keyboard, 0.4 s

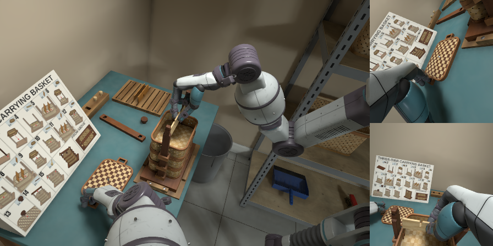R 63 544 593, -20 94 -29, -85 -3 52, 0, tips 21 49 153, 25 68 155, 9 56 79. L -135 770 340, -27 94 -21, 65 1 -76, 119, tips 21 17 150, 31 -134 152, 5 -134 153. Base. Camera 795, 10 69 71, 99 -15 0

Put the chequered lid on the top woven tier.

L> a15 s57
